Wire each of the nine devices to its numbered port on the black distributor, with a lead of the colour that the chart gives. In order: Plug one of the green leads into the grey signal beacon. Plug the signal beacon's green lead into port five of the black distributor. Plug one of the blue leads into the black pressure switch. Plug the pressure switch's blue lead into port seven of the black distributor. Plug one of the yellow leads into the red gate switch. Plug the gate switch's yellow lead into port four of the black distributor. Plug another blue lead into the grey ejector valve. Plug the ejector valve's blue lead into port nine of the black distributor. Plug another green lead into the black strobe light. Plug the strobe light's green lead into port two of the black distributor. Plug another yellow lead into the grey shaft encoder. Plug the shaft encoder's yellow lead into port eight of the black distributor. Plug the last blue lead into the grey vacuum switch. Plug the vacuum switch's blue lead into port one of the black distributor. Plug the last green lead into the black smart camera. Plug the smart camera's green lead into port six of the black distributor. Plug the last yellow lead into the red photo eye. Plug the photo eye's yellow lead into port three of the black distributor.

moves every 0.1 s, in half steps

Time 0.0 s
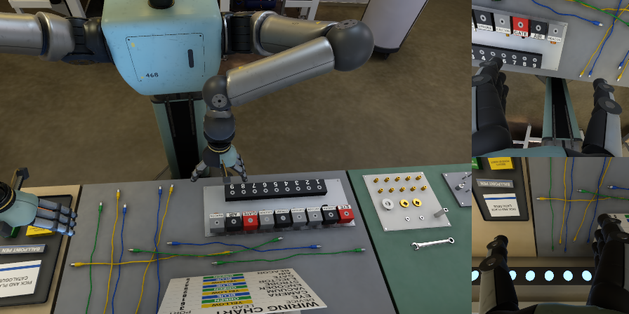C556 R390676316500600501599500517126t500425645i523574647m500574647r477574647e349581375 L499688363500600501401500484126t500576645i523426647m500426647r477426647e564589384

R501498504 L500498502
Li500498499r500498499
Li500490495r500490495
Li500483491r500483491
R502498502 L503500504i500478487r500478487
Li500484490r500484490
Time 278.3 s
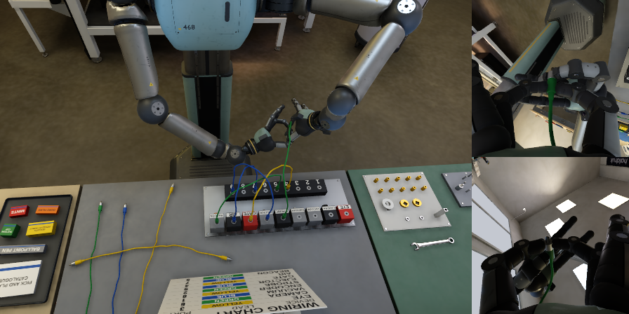C556 R564707428587469538454474585006t500485627i523586642m500509630r477578645e443675417 L562704427466579551465540415007t500515628i523403634m500490630r477403634e619604442

Li500506505r500506505
Li500507505r500507505
Rt500512492m500481487 Lr500505503
Rt500504498m500493497
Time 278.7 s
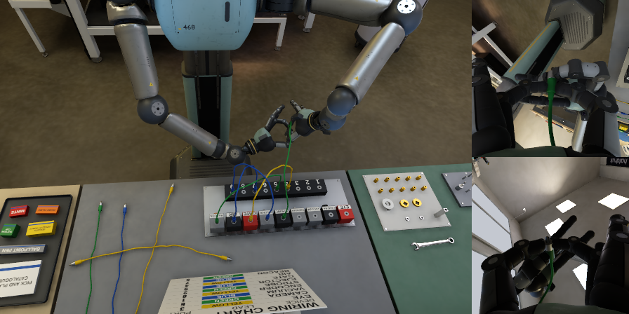C556 R564707428587470538454474585006t500485627i523586642m500509630r477578645e443675417 L562704427466579551465540415007t500515628i523410639m500490630r477411640e619604442

Rt500499500m500499500 Li500503502r500503502
Rm500500499 Li500504502r500506503
Rt500499500m500500499
Rm500500499
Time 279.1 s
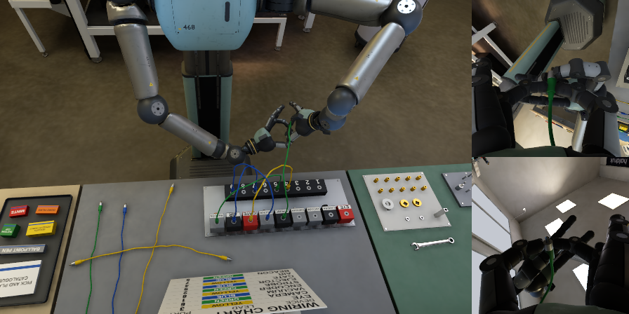C556 R564707428587470538454474585010t500482628i523586642m500510631r477578645e443675417 L562704427466579551465540415007t500514628i523415642m500490630r477417643e619604442

Rt500498500m500502500 Li500504502r500504502
Rt500493501i500505496m500509500r500508496 Li500504502r500504502
Rt500491502i500508494m500512500r500514493
Rt500491502i500512491m500509500r500518490 Li500504502r500503501
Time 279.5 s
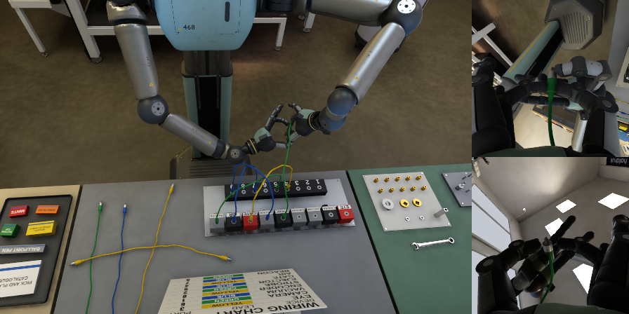C556 R564707428587470538454474585024t500477629i523591638m500519630r477587641e443675417 L562704427466579551465540415007t500515628i523418644m500490630r477420645e619604442

Rt500497501i500512491m500504500r500516490
Rt500501500i500509493r500511492
R494500501t500504500m500499500r500507494
R484512499
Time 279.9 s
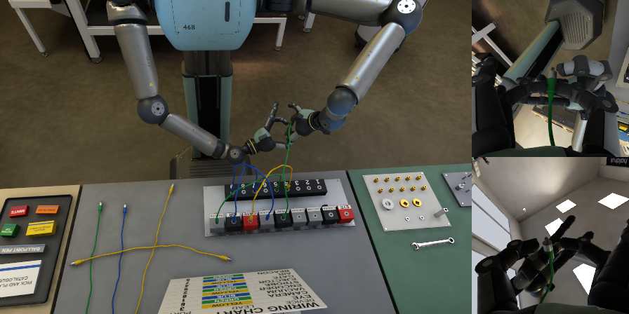C556 R564707428587469538454474585027t500476629i523601630m500520631r477600632e443675417 L562704427466579551465540415007t500515628i523420645m500490630r477422645e619604442

R471526496i500501499r500503497
R455532489i500501499r500503497
R443530483r500504496 L496498503
R436530478
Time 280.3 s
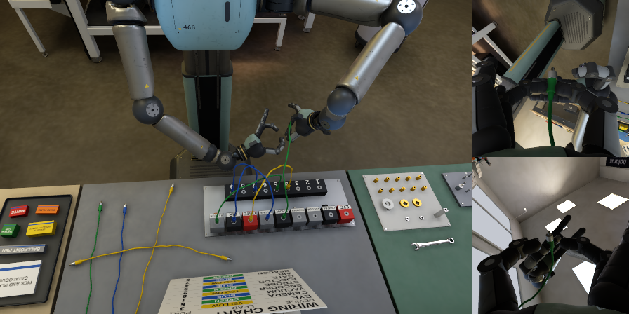C556 R554714425587470538454474585025t500478629i523602630m500520630r477600632e438678419 L562704427466579551465540415007t500515628i523421645m500490630r477422645e619604442

R439528480
R461518489
hold
R498498502
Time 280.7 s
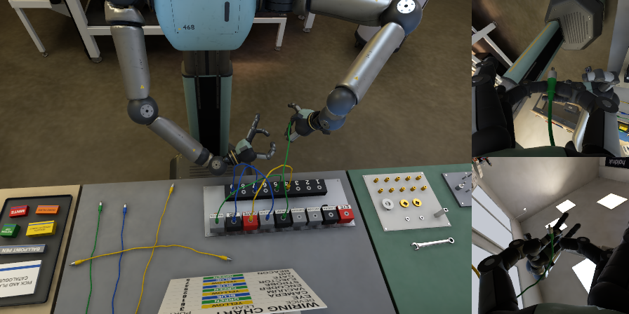C556 R547717423587469538454474585025t500478629i523602629m500520630r477600632e434680420 L562704427466579551465540415007t500515628i523421645m500490630r477422645e619604442

hold
R490500502498500500500t500498500m500502500 L502504500
R454506497494500509500 L527526492491502504500
R417512492487498519500e430448437 L554552483482504510500e516530527
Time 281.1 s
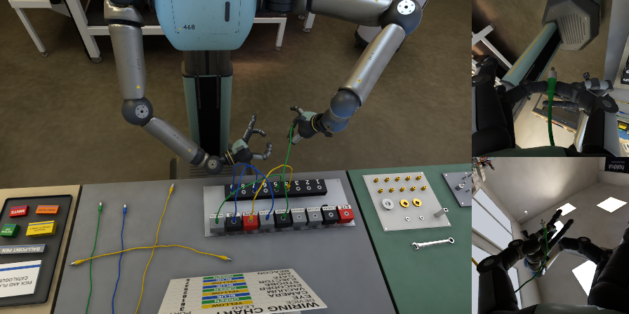C556 R541719422589475539455474586027t500477629i523602629m500521631r477600632e430678417 L566708425465580548463535414007t500515628i523421645m500490630r477422645e620605443

R396514488484498522500e415432432 L565564481478506513500e519544535
R394516491484498522500e408434447 L569566480478506513500e514544530
R394516493486498523500e403438464 L569564480478506511500e511542526
R394514493486498523500e403440477 L567564478478506511500e505536515
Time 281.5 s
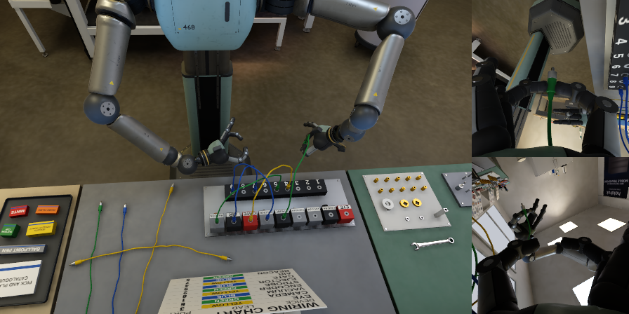C556 R519723420591495541459476588028t500476629i523602629m500522631r477600632e410663405 L581723420458583537457518412007t500515628i523421645m500490630r477422645e623614450

R396514492484496522500e408442488 L561560478480506510500t500485491i500501500m500527479
R398516492484496522500e414446499 L551554471481506508500
R396516490484498524500e416446507 L532546459485504505500e487532476
R398516492486498523500e425450511 L512534451491502504500
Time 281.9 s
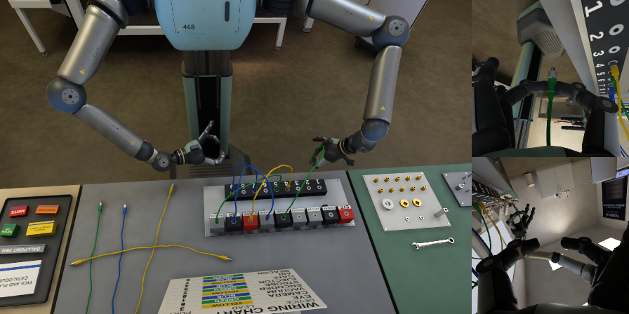C556 R497727417590515541462480590028t500476629i523602629m500522631r477600632e390651405 L591735412454584529453504412007t500515628i523422645m500490631r477422645e622620448

R396518490486496523500e425456521 L496524442
R396518490484496524500e428458527 L487516435
R396516488484496524500e433460532 L483512436
R398514488486498523500e443460530 L484508440
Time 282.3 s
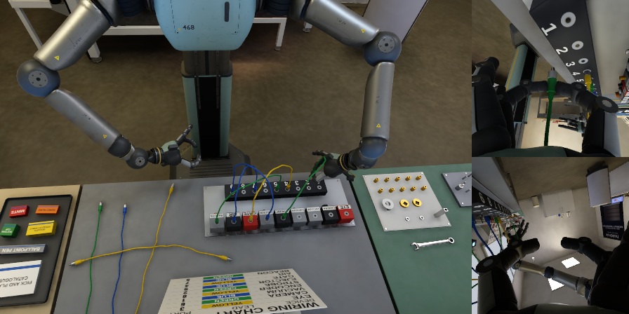C556 R474731415585535540464483592028t500476629i523602629m500522631r477600632e373641411 L589739398454584528452503412007t500515628i523422645m500490631r477422645e615625436

R400510481486498523500e451462528 L488504449
R403508475486496523500e460462522 L492500459
R405504466486496523500e466464521 L495498476
R409502461486498523500
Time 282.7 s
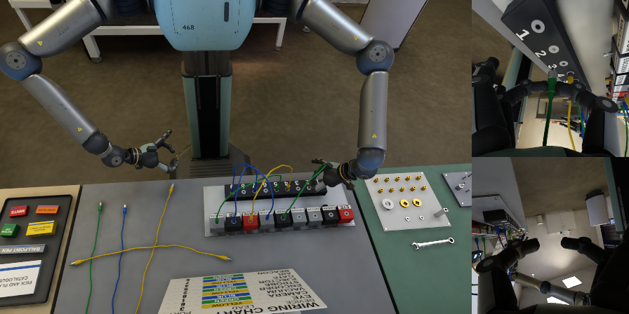C556 R453733408577552536465487593028t500476629i523602629m500522631r477600632e363633417 L587739391454584528452503412007t500515628i523422645m500490631r477422645e608627428

R407500455486498523500 L500498502
R409498453488498523500e484470509
R409498451489498525500e486474511 L500498502i500501500m500527477
R407500454487498525500e489472506
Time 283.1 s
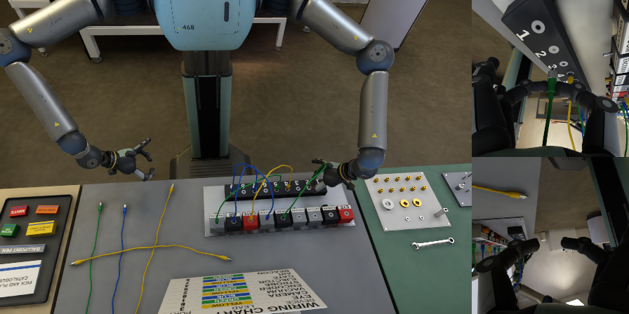C556 R433733398566568531466490594028t500476629i523602629m500522631r477600632e358626421 L587739391454584528453503412007t500515628i523422645m500490631r477422645e608627428

R409500453486498523500e493476504
R409500453487498525500e493482507
R411498455489498525500
R409498453487498525500
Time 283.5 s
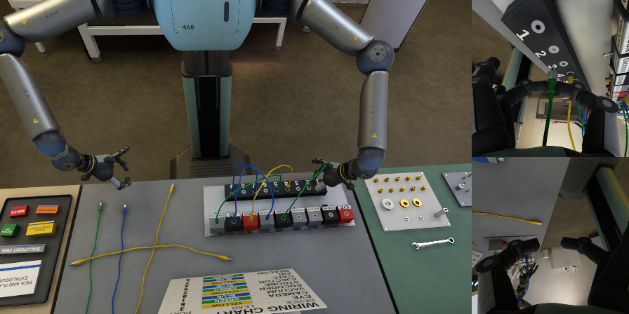C556 R412734387553581525466493594028t500476629i523602629m500522631r477600632e356621422 L587739391454584528453503412007t500515628i523423645m500490631r477422645e608627428

R411500455486498523500
R411500455486498523500e501492496
R409498455489498525500e505496493
R409498455489500525500
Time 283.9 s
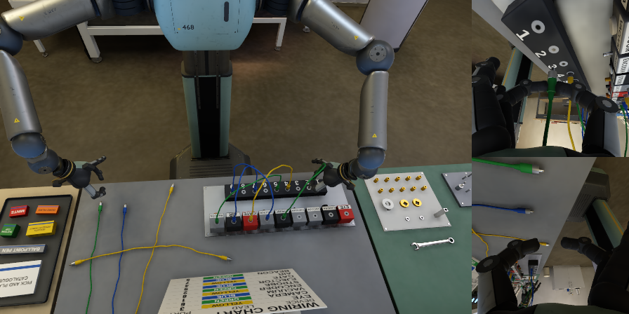C556 R392734377537591517466496594028t500476629i523602629m500522631r477600632e355619423 L587739391454584528453503412007t500515628i523423645m500490631r477422645e608627428

R411500453486500523500
R411500455486498523500
R409498455487498525500
R418498459488500523500e508506490
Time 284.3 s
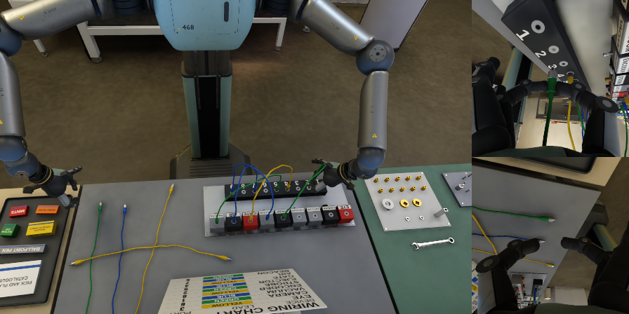C556 R372734366521597508466500594028t500476629i523602629m500522631r477600632e356617421 L587739391454584528453503412007t500515628i523423645m500490631r477422645e608627428

R450500475493500516500
R482500493
hold
R503498504498500500500
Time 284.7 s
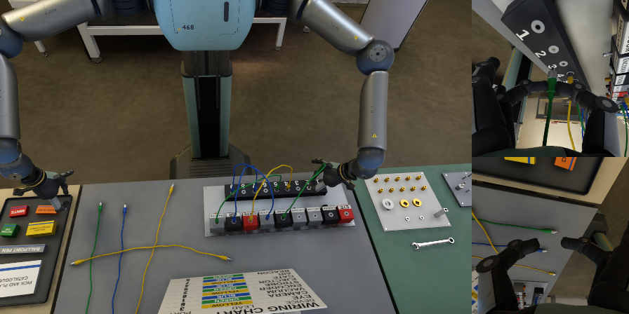C556 R368734364516598506465500594028t500476629i523602629m500522631r477600632e357618421 L587739391454584528453503412007t500515628i523423645m500490631r477422645e608627428

hold
R500498502
hold
hold
R502498502
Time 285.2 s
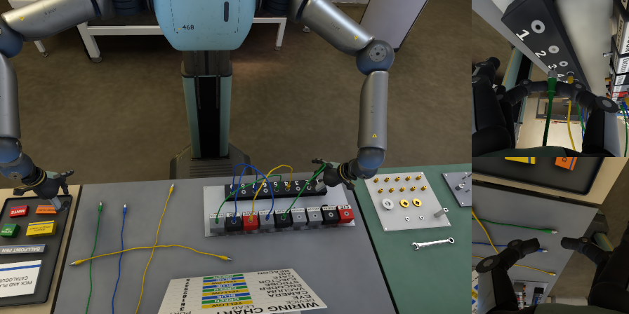C556 R368734364516598506465500594028t500476629i523602629m500522631r477600632e356618421 L587739391454584528453503412007t500515628i523423645m500490631r477422645e608627428

R505498503 L501500504
hold
hold
hold
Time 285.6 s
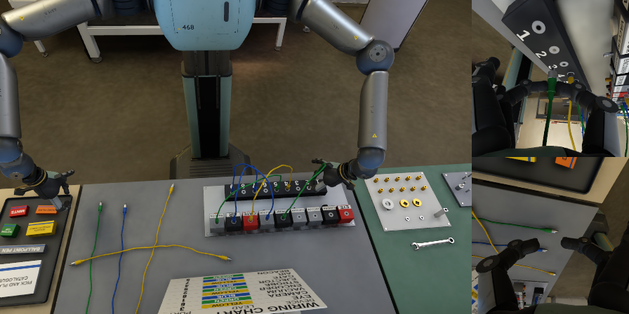C556 R368734364516598506465500594028t500476629i523602629m500522631r477600632e356618421 L587739391454584528453503412007t500515628i523423645m500490631r477422645e608627428

L502518502
L504538501
L502536502
L502522502
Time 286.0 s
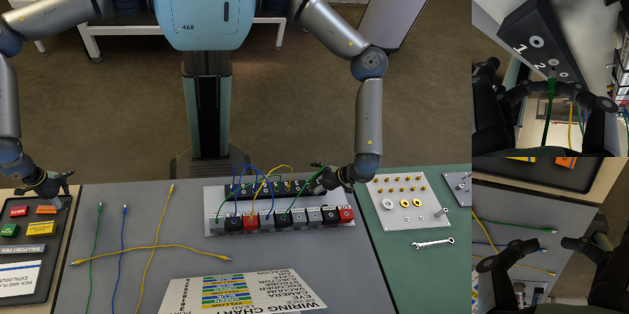C556 R368734364516598506465500594028t500476629i523602629m500522631r477600632e356618421 L588746391454584528453503412007t500515628i523423645m500490631r477422645e605631426

L500514502
L500512502
L500512502
L501512504
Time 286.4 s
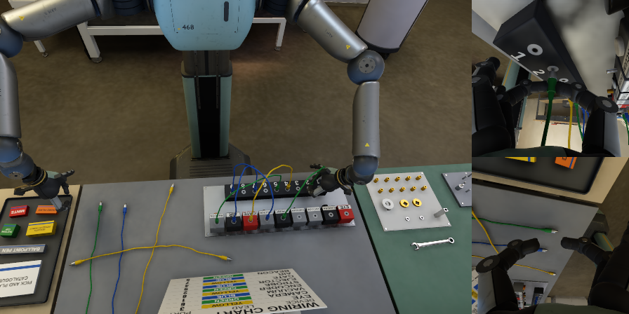C556 R368734364517598506465501594028t500476629i523602629m500522631r477600632e356618421 L588749391454584528453503412007t500515628i523423645m500490630r477422645e604633425

L501514504
L503518504
L503520505
L503522505
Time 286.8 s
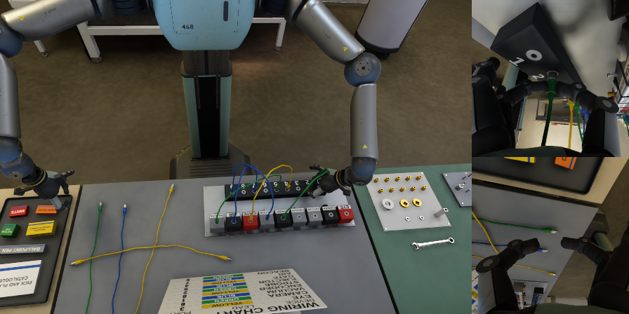C556 R368735364517598506465501594028t500476629i523602629m500522631r477600632e356618421 L588751391454584528453503412007t500515628i523423645m500490630r477422645e602635425

L503518505
L505516505500500500500t500484490m500526481
hold
hold
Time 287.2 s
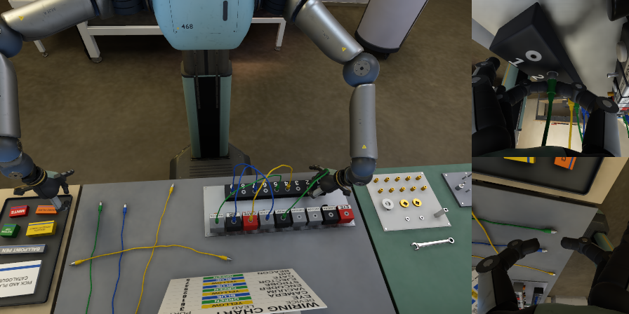C556 R368735364517598506465501594028t500476629i523602629m500522631r477600632e356618421 L588751391454584527453503412007t500515628i523423645m500490630r477422645e602636424

hold
hold
hold
hold
L503510505
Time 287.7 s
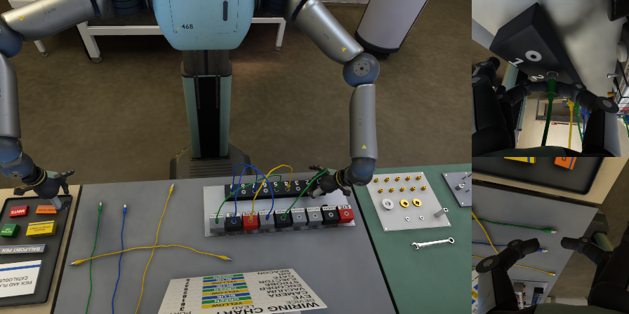C556 R368735364517598506465501594028t500476629i523602629m500522631r477600632e356618421 L588751391454584527453503412007t500515628i523423645m500490630r477422645e602636424

L503506504
L501500504
L500496502
hold
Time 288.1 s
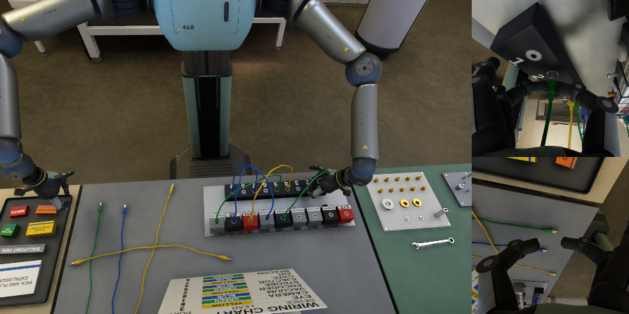C556 R368734364516598506465500594028t500476629i523602629m500522631r477600632e356618421 L588750390454584528453503412007t500515628i523423645m500490631r477422645e603635425

hold
Lt500488492m500521485
Lt500496498m500508496
Lt500501500m500501500
Lm500499500
Lt500501500
Lt500501500m500499500
Lt500503500i500498499m500497500r500498499
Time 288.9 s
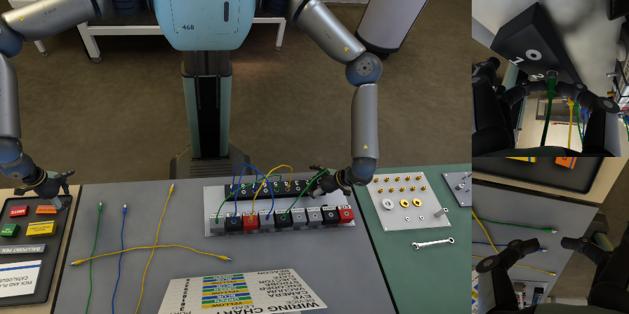C556 R368734364517598506465500594028t500476629i523602629m500522631r477600632e356618421 L588750390454584528453503412011t500516628i523423645m500488631r477422645e603635425

Lt500507500i500491495m500492499r500491495
Lt500509500i500486493m500490499r500486492
Lt500505500i500482490m500493499r500486492
Lt500501500i500487492m500497500r500488492
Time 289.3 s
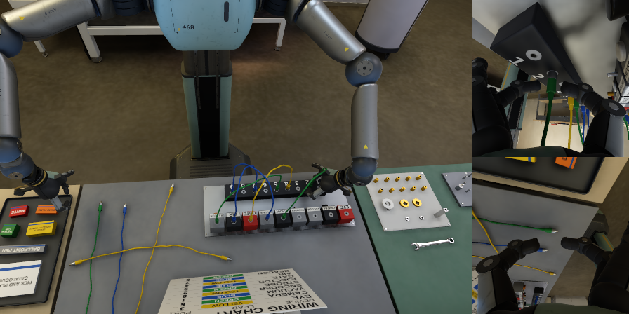C556 R368734364517598506465500594028t500476629i523602629m500522631r477600632e356618421 L588750390454584528453503412026t500523628i523407637m500479630r477409638e603635425

Li500489492r500490493
L502494502i500493494m500501500r500492494
L513476495t500499501i500494495r500494495
L524456489r500496497
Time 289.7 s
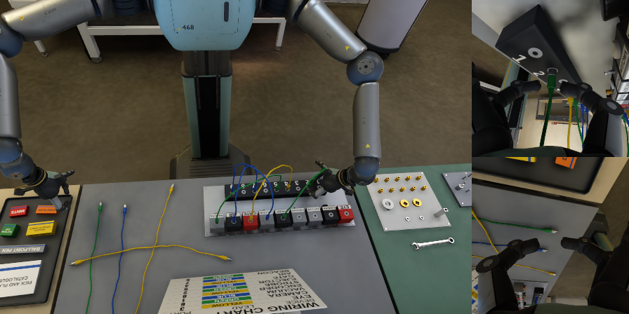C556 R368734364517598506465500594028t500476629i523602629m500522631r477600632e356618421 L590747389454584528453503412025t500522629i523399630m500480630r477400631e603634425

L533448491r500497498
L536452499500498500500
L537468523500492500500
L534482548500486502500
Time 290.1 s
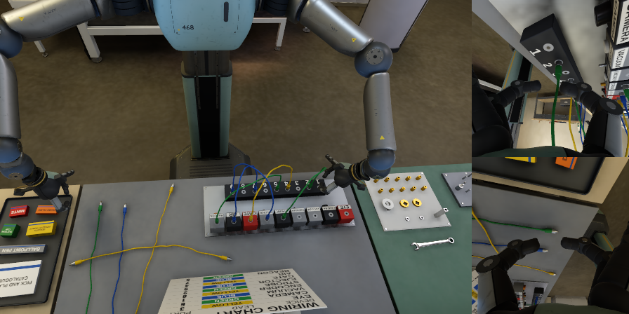C556 R368735364517598506465500594028t500476629i523602629m500522631r477600632e356618421 L598739391453584526456503410024t500522629i523398629m500480630r477397629e607627427

L520492569500476502500
L503494577500466500500
L497494578500462500500
L495492578500462500500
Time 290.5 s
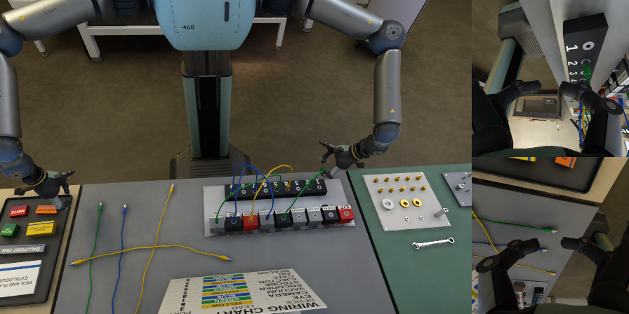C556 R369734364517598506465501594028t500476629i523602629m500522631r477600632e356618421 L599738407448584513480503402024t500522629i523398629m500480630r477397629e622624450

L495492576500462500500
L495494575500464502500
L495496546498478502500
L499498515498492500500
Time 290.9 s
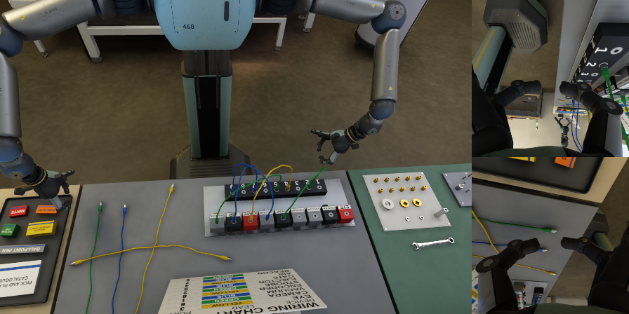C556 R368734364517598505465501594028t500476629i523602629m500522631r477600632e356618421 L597736419446584502501502400024t500522629i523398629m500480630r477397629e629621471

hold
hold
L498498502
L499498506
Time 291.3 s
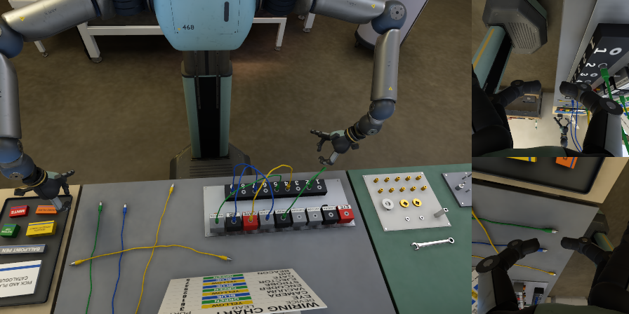C556 R368734364516598506465500594028t500476629i523602629m500522631r477600632e356618421 L598737419446584502501503400024t500522629i523398629m500480630r477397629e629621472

L500498508 B502500500
L500498510 B504499500
L500500512 B506499500
L501500514 B507499500
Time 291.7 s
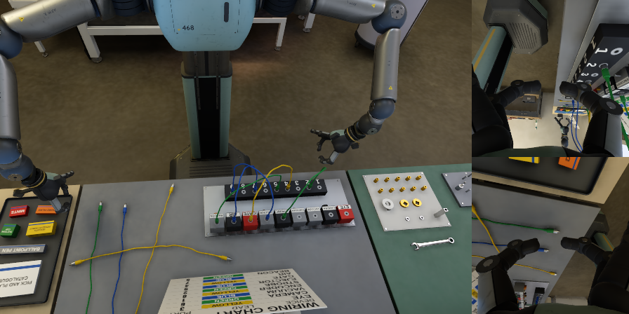C556 R368734362516598506465500594028t500476629i523602629m500522631r477600632e356618419 L598737419446584502501503400024t500522629i523398629m500480630r477397629e629620471

L499498516 B508499500
L500498520 B509499500
L501498524 B510498500
L503500526 B511498500
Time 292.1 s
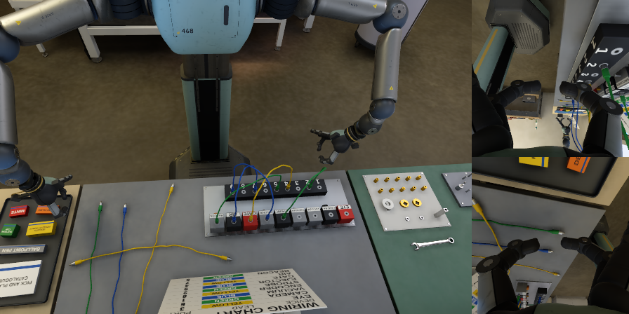C556 R368734358516598506465500594028t500476629i523602629m500522631r477600632e356618415 L598736419446584502501503400024t500522629i523398629m500480630r477397629e629619471

L501500526 B513498500
L502498528 B514498499
L502498530 B515498499
L500500533 B515498500
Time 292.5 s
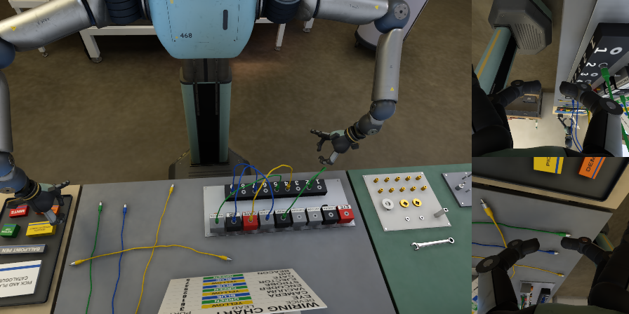C556 R368734352517598506466500594028t500476629i523602629m500522631r477600632e356618410 L597736419446584502501503400024t500522629i523398629m500480630r477397629e629618469

L503500534 B516498500
L501498535 B516497500
L501498535 B517497500
L501500535 B516497500
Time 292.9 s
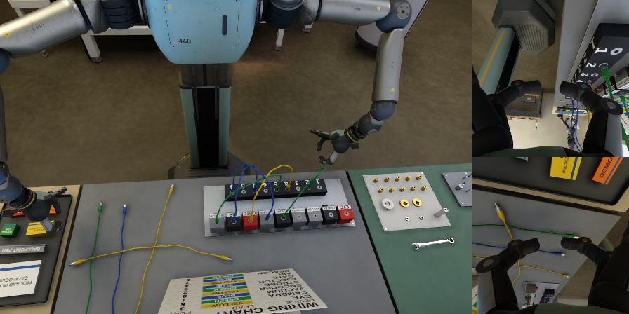C556 R367734345516598506465500594028t500476629i523602629m500522631r477600632e355618403 L597736419446584502501503400024t500522629i523398629m500480630r477397629e629617467

L501498535 B517498500
L503498534 B517498500
L503500534 B516498500
L503500534 B515497500
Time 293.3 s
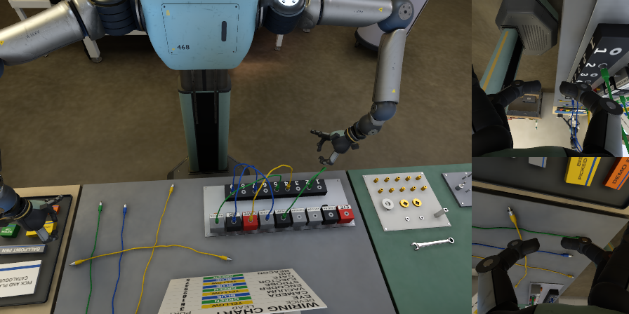C556 R367734338516598506465500594028t500476629i523602629m500522631r477600632e355618395 L597737419446584502501503400024t500522629i523398629m500480630r477397629e628615464

L502498532 B515498500
L502498530 B514498500
L500500529 B513498499
L501500526 B513498499
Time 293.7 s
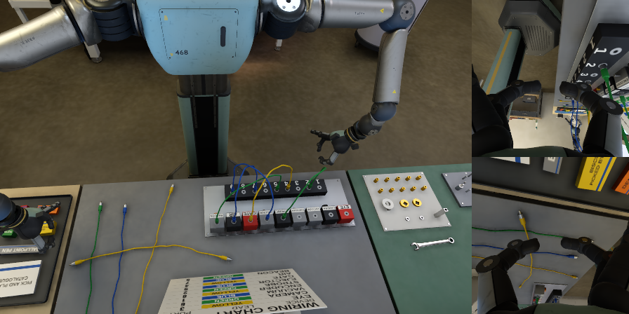C556 R366734332516598506466500594028t500476629i523602629m500522631r477600632e354618389 L597737419446584502501503400024t500522629i523398629m500480630r477397629e628613462

L501498526 B512498500
L500498520 B510498500
L500500518 B509499500
L502498518 B508499500
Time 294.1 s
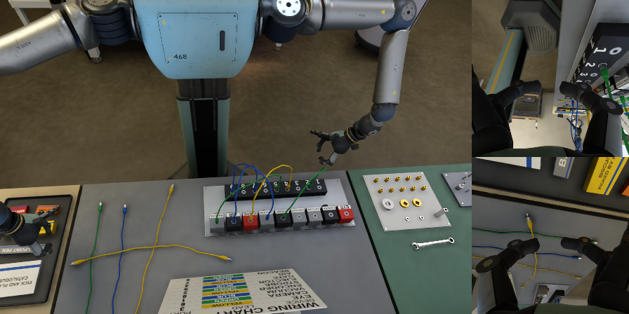C556 R366734327517598506466500594028t500476629i523602629m500522631r477600632e354618385 L597736418446584502501503400024t500522629i523398629m500480630r477397629e627612459

L501498514 B506499500
L500500510 B505499500
L500500508
L499498506 B502500500
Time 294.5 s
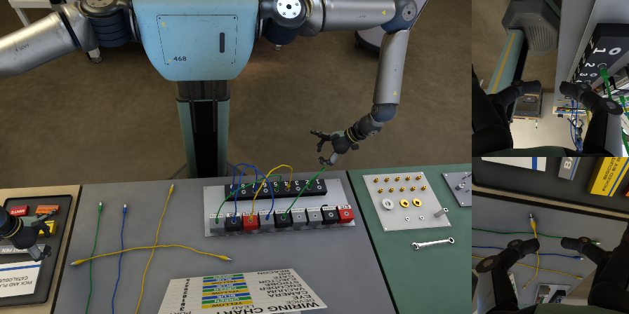C556 R366734326516598506466500594028t500476629i523602629m500522631r477600632e354618382 L597736418446584502501503400024t500522629i523398629m500480630r477397629e627611458

hold
hold
hold
R520522490499506506500
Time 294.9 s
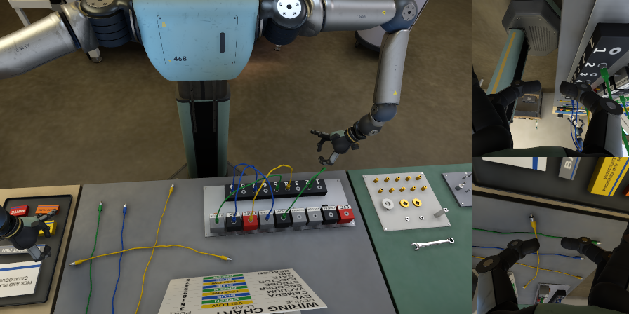C556 R366735325516599505466500594028t500476629i523602629m500522631r477600632e354618382 L597736418446584502501503400024t500522629i523398629m500480630r477397629e627611458

R540546478501514514500
R550556474501516516500
R548554474501516516500
R548554474501516516500
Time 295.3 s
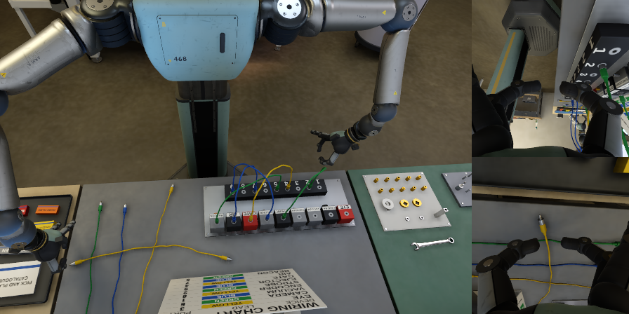C556 R376747319505600506478496597028t500476629i523602629m500522631r477600632e363625373 L597736418446584502501503400024t500522629i523398629m500480630r477397629e627611458

R544548477499516515500
R528528486500510510500
R507510496
hold
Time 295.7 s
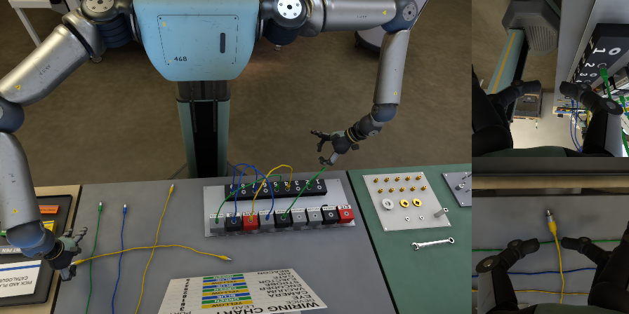C556 R381752316499600506484494599028t500476629i523602629m500522631r477600632e371630367 L598736418446584502501503400024t500522629i523398629m500480630r477397629e627611458

hold
R498498502
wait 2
R498498500
hold
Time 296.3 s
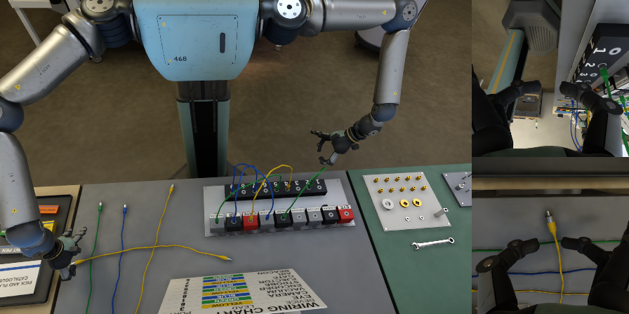C556 R381752316499600506484494599028t500476629i523602629m500522631r477600632e371630367 L597736418446584502501503400024t500522629i523398629m500480630r477397629e627611458

hold
hold
R484520503
R470540504498500498500
R472544504
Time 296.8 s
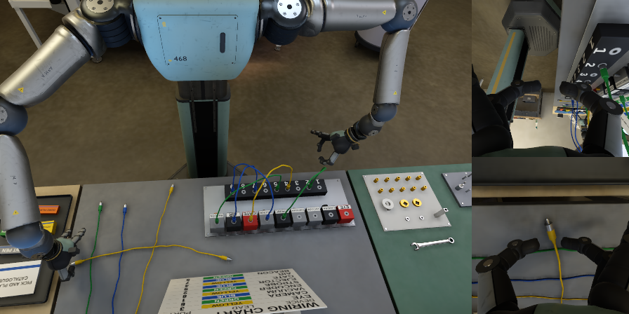C556 R378757317499600505484495599028t500476629i523602629m500522631r477600632e372633367 L598736418446584502501503400024t500522629i523398629m500480630r477397629e627611458

R484534501
R492528502
R496520501
R500510502
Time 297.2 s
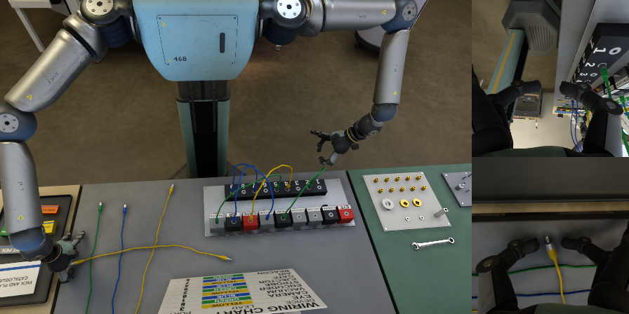C556 R375763316500600505484495599028t500476629i523602629m500522631r477600632e375638367 L597736418446584502501503400024t500522629i523398629m500480630r477397629e627611458

hold
hold
Rt500502500m500498500r500503497
Rt500505500m500495500
hold
